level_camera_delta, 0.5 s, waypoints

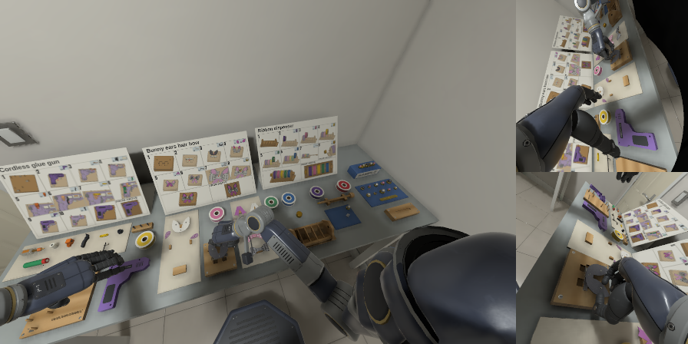R -126 661 244, -9 100 3, -100 -9 3, 9, tips 18 30 107, 18 63 108, 7 44 66, -10 42 58, -21 41 53. L -413 509 95, -23 95 21, -75 -4 -66, 96, tips 15 12 123, 21 -106 124, 4 -106 125, -13 -107 122, -28 -104 102. Base. Camera 688, 0 73 69, 100 0 0

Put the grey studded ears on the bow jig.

R500500500500500500504t500497500i500502500m500500501r500500500l500500500 L500500500t500500500 B500500500
